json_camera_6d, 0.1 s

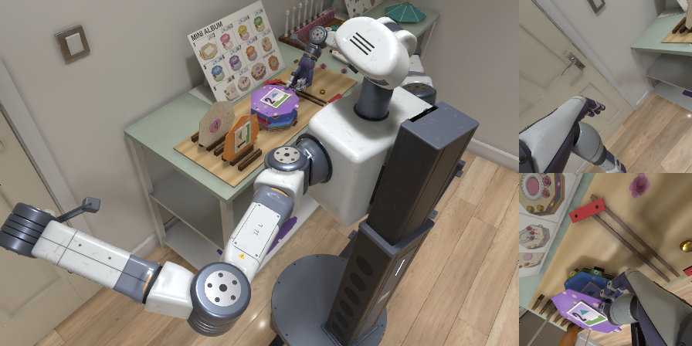R 106 -324 1457, -62 69 -38, 11 56 82, 0, tips 15 43 123, 23 53 125, 6 53 125, -10 43 56, -22 42 51. L -420 158 813, -1 69 72, 58 59 -55, 96, tips 15 12 123, 21 -106 124, 4 -106 125, -13 -107 122, -28 -104 102. Base. Camera 925, 1 -69 -72
{"right": {"position": [0.106, -0.324, 1.457], "rotation": [-0.777, -0.466, 0.423, 0.114, 0.558, 0.822], "gripper": 0.000, "thumb": [0.015, 0.043, 0.123], "index": [0.023, 0.053, 0.125], "middle": [0.006, 0.053, 0.125], "ring": [-0.010, 0.043, 0.056], "little": [-0.022, 0.042, 0.051]}, "left": {"position": [-0.420, 0.158, 0.813], "rotation": [0.811, -0.415, 0.413, 0.585, 0.592, -0.555], "gripper": 0.096, "thumb": [0.015, 0.012, 0.123], "index": [0.021, -0.106, 0.124], "middle": [0.004, -0.106, 0.125], "ring": [-0.013, -0.107, 0.122], "little": [-0.028, -0.104, 0.102]}, "base": [0.000, 0.000, 0.000]}

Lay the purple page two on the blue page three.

{"right": {"position": [0.106, -0.319, 1.461], "rotation": [-0.777, -0.466, 0.423, 0.138, 0.530, 0.836], "gripper": 0.000, "thumb": [0.024, 0.090, 0.088], "index": [0.017, 0.027, 0.109], "middle": [0.003, 0.027, 0.107], "ring": [-0.011, 0.042, 0.056], "little": [-0.021, 0.041, 0.051]}, "left": {"position": [-0.420, 0.158, 0.813], "rotation": [0.811, -0.415, 0.412, 0.584, 0.592, -0.555], "gripper": 0.096, "thumb": [0.015, 0.012, 0.123], "index": [0.021, -0.106, 0.124], "middle": [0.004, -0.106, 0.125], "ring": [-0.013, -0.107, 0.122], "little": [-0.028, -0.104, 0.102]}, "base": [0.000, 0.000, 0.000]}
